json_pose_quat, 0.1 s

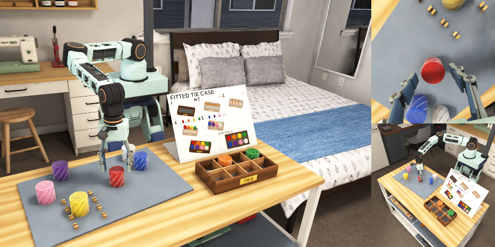R 552 -281 864, 1 0 -100, -48 -88 0, 76. Base. Camera 1470 -558 1474, -77 48 -42, 51 86 4
{"arm": {"position": [0.552, -0.281, 0.864], "rotation": [0.002, 0.969, -0.247, 0.003], "gripper": 0.076}, "base": [0.000, 0.000, 0.000]}

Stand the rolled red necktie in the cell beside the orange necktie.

{"arm": {"position": [0.551, -0.281, 0.859], "rotation": [0.002, 0.969, -0.247, 0.005]}}
